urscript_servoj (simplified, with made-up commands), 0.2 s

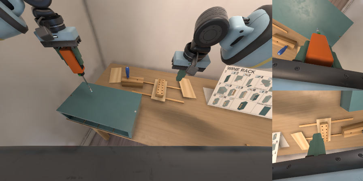R joints 118 45 -84 113 92 -97 78, 464 -196 337, 17 -3 -99, 17 99 0, 0. L joints 126 46 -86 94 103 -105 56, 496 263 400, 1 1 -100, -9 100 1, 42. Torso joints 464. Base. Head 0 50. Camera 153 0 618, 64 0 -77, 0 -100 0
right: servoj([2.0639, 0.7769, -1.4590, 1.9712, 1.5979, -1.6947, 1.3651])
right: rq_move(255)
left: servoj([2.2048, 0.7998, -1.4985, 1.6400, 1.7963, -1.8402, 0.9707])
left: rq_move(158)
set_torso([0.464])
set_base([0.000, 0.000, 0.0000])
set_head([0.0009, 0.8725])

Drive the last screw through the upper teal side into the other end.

right: servoj([2.0642, 0.7764, -1.4591, 1.9727, 1.5981, -1.6952, 1.3670])
left: servoj([2.2022, 0.8145, -1.4947, 1.6418, 1.7925, -1.8442, 0.9319])
left: rq_move(181)
set_base([0.000, 0.000, -0.0001])
